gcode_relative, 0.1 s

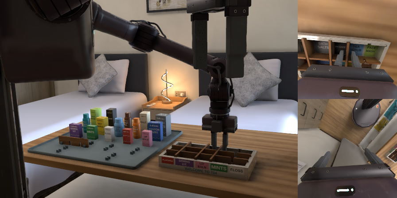R 290 -386 404, 0 0 -100, 0 100 0, 110. L 555 215 45, 0 1 -100, 78 -62 0, 24. Base. Camera 105 -828 448, 19 96 -19, 98 -20 -4

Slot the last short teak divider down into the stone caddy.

T2 G91 G1 X-1.1 Y0.4 Z9.6 A0.0 B0.0 C0.3 S24.2
